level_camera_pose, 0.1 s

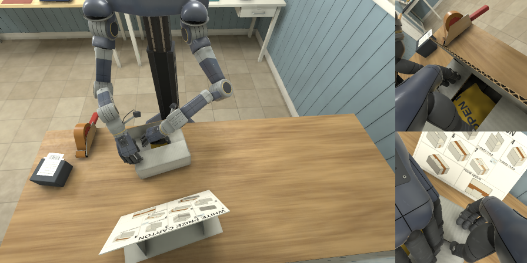R -249 820 394, 19 98 7, 35 0 -94, 31, tips 15 23 124, 21 70 125, 4 69 125, -12 70 121, -27 72 109. L -175 828 475, 0 100 0, 100 0 -3, 96, tips 15 12 123, 21 -105 124, 4 -106 125, -12 -107 122, -28 -103 103. Base. Camera 1745, 3 84 54, 100 -3 0
R438705348519598507535500406031t500500500i500500500m500500500r500500500l500500500 L456707369500600500600500497096t500500500i500500500m500500500r500500500l500500500 B500500500

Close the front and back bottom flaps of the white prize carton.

R438706349519598508535501406031t500500499m500501500 Lm500501500l500499500
